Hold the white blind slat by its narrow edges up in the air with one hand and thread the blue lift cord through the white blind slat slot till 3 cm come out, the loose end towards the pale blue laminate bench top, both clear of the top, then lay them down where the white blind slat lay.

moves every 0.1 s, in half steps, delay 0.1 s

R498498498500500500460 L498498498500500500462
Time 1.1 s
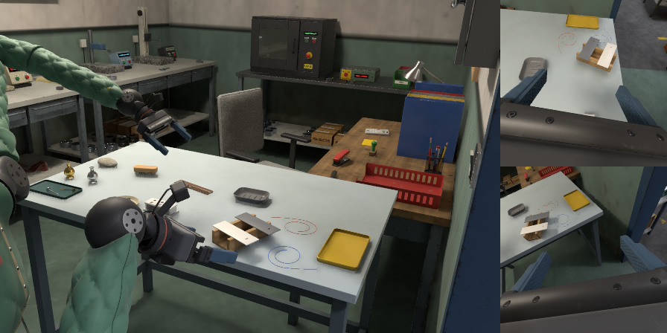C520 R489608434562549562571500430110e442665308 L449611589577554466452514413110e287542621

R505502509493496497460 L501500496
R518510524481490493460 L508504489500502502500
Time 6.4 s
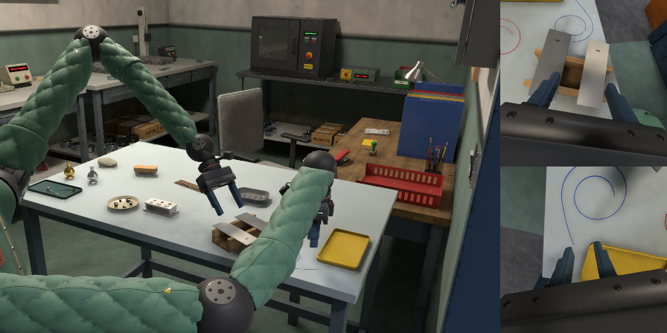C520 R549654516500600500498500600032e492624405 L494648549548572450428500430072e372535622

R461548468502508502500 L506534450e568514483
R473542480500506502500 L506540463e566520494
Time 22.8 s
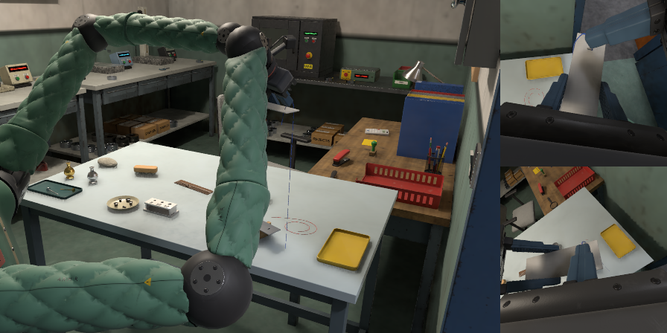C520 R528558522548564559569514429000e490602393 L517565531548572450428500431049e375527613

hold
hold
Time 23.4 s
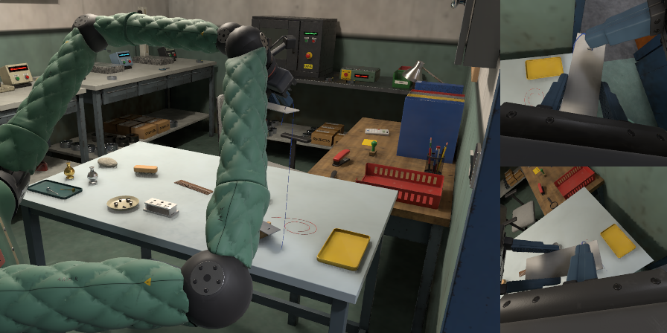C520 R528558522548564559569514429000e490602393 L517565531548572450428500431049e375527613

R498502498 L498500498
R494524499 L496522499
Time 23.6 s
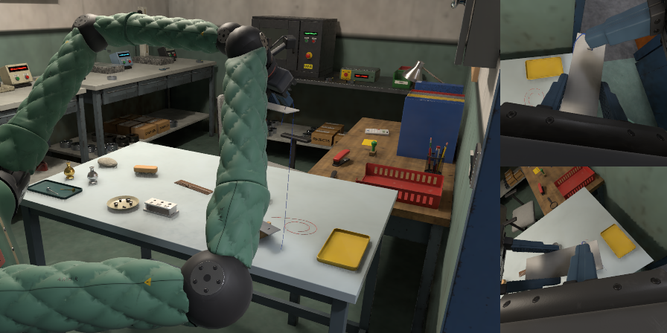C520 R528559522548564559569514429000e490602393 L517565531548572450428500431049e375527613

R490548500 L492550499
R488572502 L488574500
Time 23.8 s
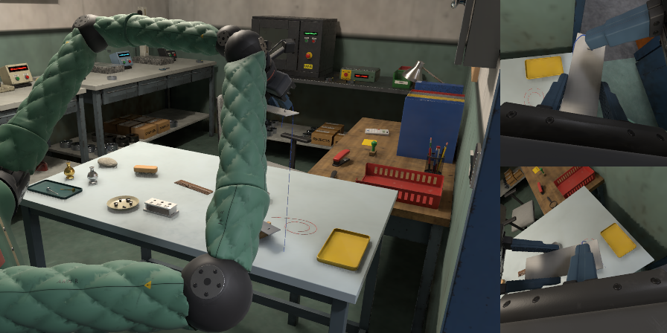C520 R527562523549564559569513429000e491604393 L516568532548572450428500431049e375528613

R486582502 L485582504
R480590503 L481588505
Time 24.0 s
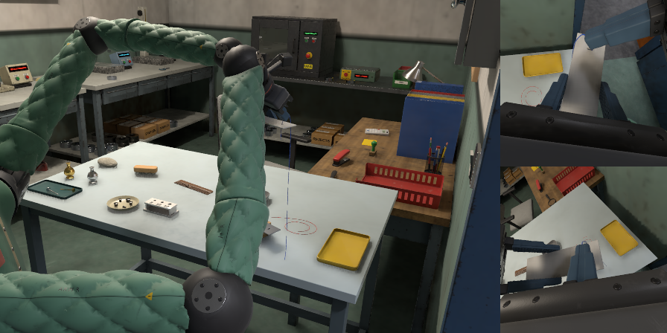C520 R526571523549564559569514429000e491609391 L515577532548572450428500431049e375529615

R476588504 L478588503
R474588504e499570492 L474588504e518520509
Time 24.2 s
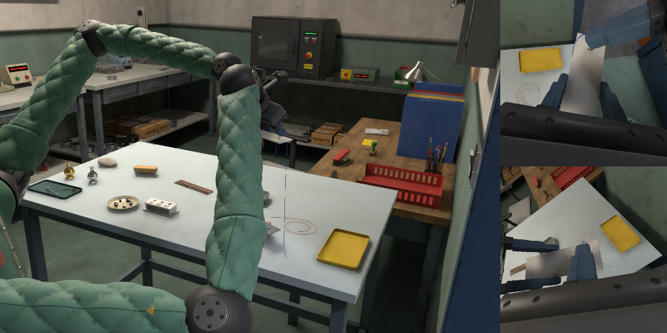C520 R525580524549564559569513429000e491615389 L513586533548572450428500431049e374532617

R474590504e499570494 L473588506e513530520
R473590506 L473586506e514534524
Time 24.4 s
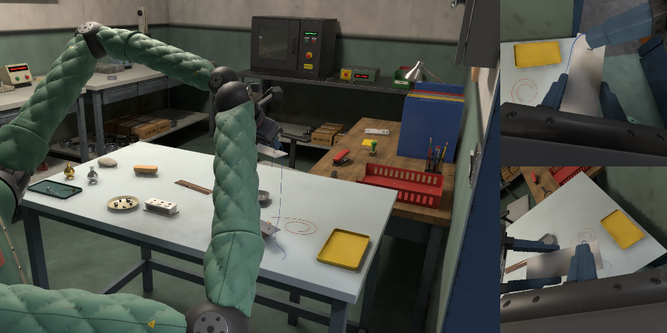C520 R522590525549564559569513429000e491622387 L511596534548572450428500431049e374533619

R473586506 L473588506e516532522
R471586507 L471586507e515528518
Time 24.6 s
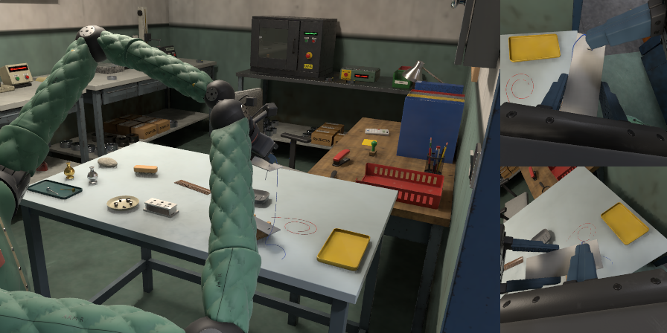C520 R519600525549564560569514429000e491628386 L508606534548572450428500431049e373536622

R471584507 L469586507e517528516
R471586507 L469586507e519526515
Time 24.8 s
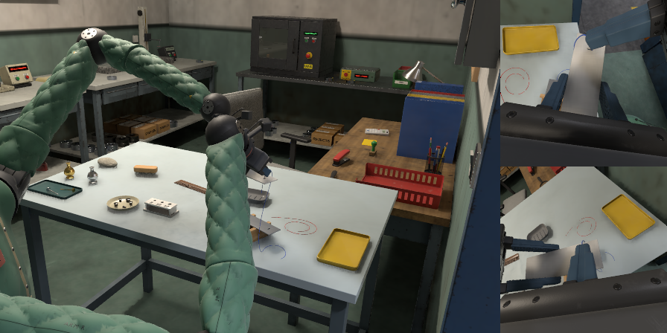C520 R516609526549564559569513429000e490634385 L505615536548572450428500431049e373538623

R471586507 L471584507e522526513
R473588506 L473586506e526526510
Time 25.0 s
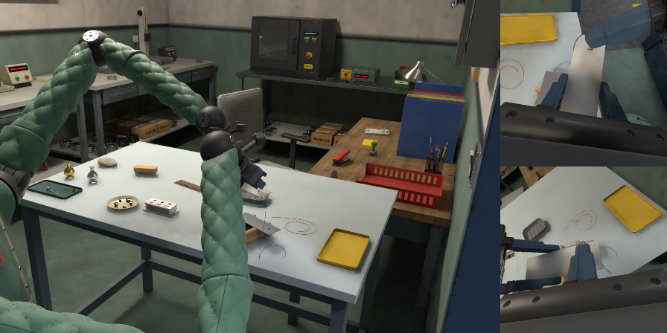C520 R514619527549564559569513429000e489640384 L502625536548572450428500431049e373540625

R473590506 L475588506e530528510
R479586505 L479586505e533528507
